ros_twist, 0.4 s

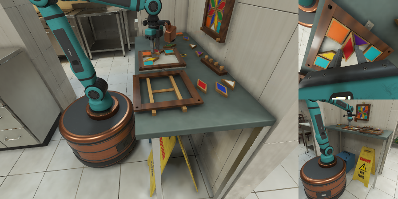R 498 -54 912, 0 0 -100, 71 71 0, 39. Camera 396 -921 1232, 4 78 -63, 99 -10 -6

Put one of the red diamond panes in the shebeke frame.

twist: {linear: {x: -0.001, y: -0.001, z: -0.010}, angular: {x: 0.00, y: 0.00, z: 0.00}}
gripper: {position: 0.030}
